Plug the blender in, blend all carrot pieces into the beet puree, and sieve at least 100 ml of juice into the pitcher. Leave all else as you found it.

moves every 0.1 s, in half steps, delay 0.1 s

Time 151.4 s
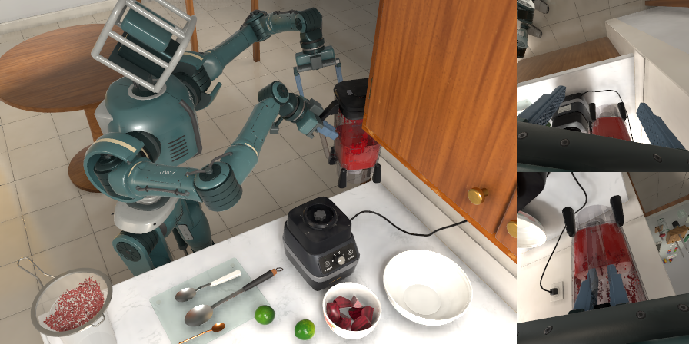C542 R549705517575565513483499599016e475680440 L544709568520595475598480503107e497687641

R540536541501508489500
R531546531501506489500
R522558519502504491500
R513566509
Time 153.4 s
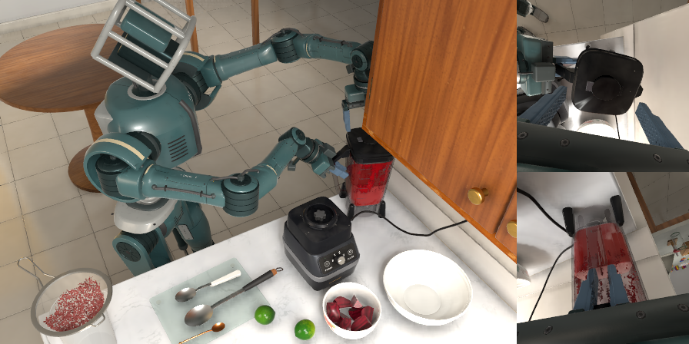C542 R561752528575566509489499599016e485704458 L573711529514599501598486510104e519676585

hold
L496514499
L496530499
L496544499
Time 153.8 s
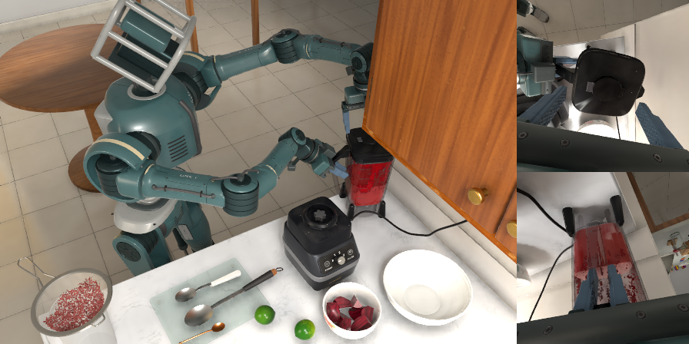C542 R561752528575566509489499599016e485704458 L572713529514599501598486510104e519676585

L493550498
L493546498
L496534499e503510510
L498526499
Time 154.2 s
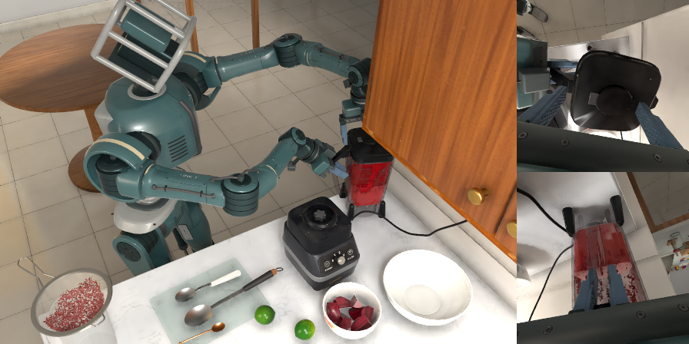C542 R561752528575566509489499599016e485704457 L572723529514599501598486510104e520682588

L498520501
L498512501
L498510499501502502466
hold
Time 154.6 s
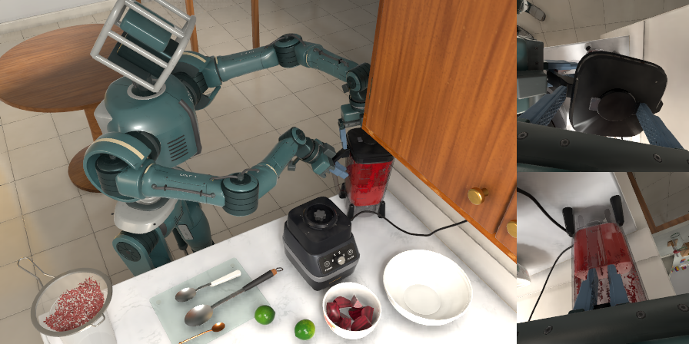C542 R561752528574566508489500599016e485703458 L572726529515599501598485510103e520682590

hold
hold
L498510499499500504500
hold
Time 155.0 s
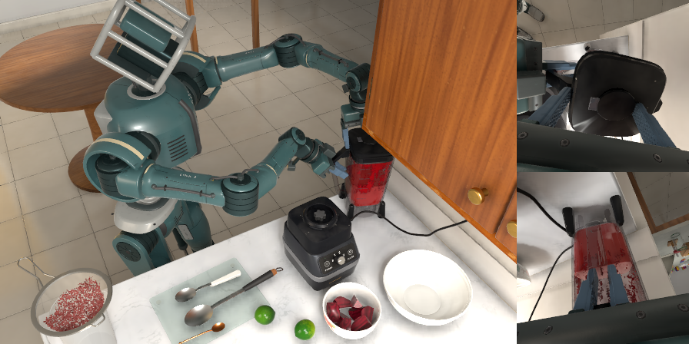C542 R561752528574566508489500599016e485703458 L572726529516599502598484510091e520682590

hold
hold
hold
hold
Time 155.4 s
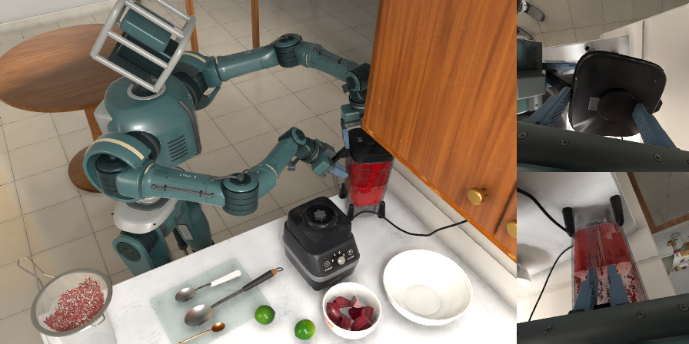C542 R561752528574566508489500599016e485703458 L572726529516599502598484510091e520682590

L498504499
L496496499
L496490499
L494482502
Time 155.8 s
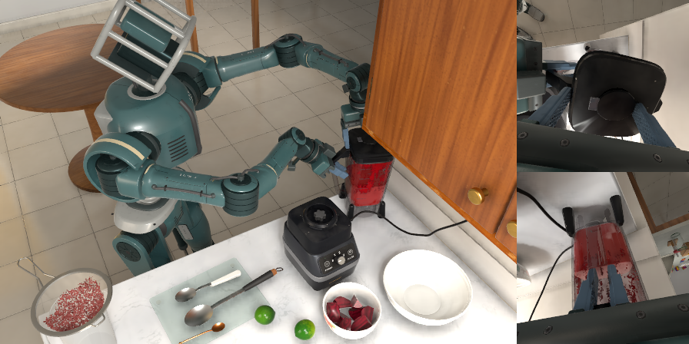C542 R561752528574566508489500599016e485703458 L572726529516599502598484510091e520682590

L494474502
L492466502
L496466499
L498460499
